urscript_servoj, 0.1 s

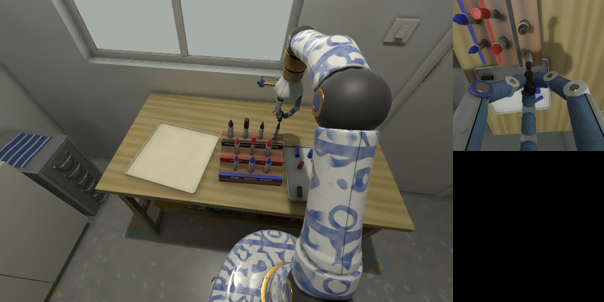R joints -5 32 -1 74 1 74 39, 591 39 251, 0 0 -100, 81 -59 0, 10, tips 0 -12 146, 12 7 146, -11 7 147. Torso joints 534. Base. Camera 14 161 751, 61 8 -79, 13 -99 0
servoj([-0.0839, 0.5655, -0.0189, 1.2913, 0.0143, 1.2834, 0.6891])
rq_move(237)
set_thumb([0.000, -0.012, 0.146])
set_index([0.012, 0.007, 0.146])
set_middle([-0.011, 0.007, 0.147])
set_torso([0.534])
set_base([0.000, 0.000, 0.0000])

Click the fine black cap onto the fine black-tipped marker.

servoj([-0.0842, 0.5701, -0.0192, 1.3219, 0.0147, 1.2482, 0.6886])
rq_move(255)
set_thumb([0.000, -0.003, 0.142])
set_index([0.000, -0.001, 0.139])
set_middle([0.002, 0.001, 0.140])
